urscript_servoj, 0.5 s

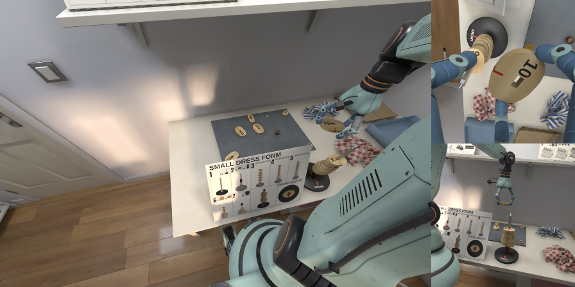R joints 47 5 104 4 70 -27, 275 -294 340, -6 2 -100, 93 -36 -6, 78, tips 0 -41 146, 45 23 146, -44 23 147. Torso joints 285. Base. Camera 42 194 725, 55 -13 -82, -22 -97 0
servoj([0.8227, 0.0787, 1.8135, 0.0673, 1.2164, -0.4731])
rq_move(115)
set_thumb([0.000, -0.041, 0.146])
set_index([0.045, 0.023, 0.146])
set_middle([-0.044, 0.023, 0.147])
set_torso([0.285])
set_base([0.000, 0.000, 0.0000])

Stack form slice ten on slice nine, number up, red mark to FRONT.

servoj([1.0371, 0.1473, 1.7424, 0.0553, 1.2267, -0.8928])
rq_move(142)
set_index([0.037, 0.021, 0.146])
set_middle([-0.037, 0.021, 0.146])
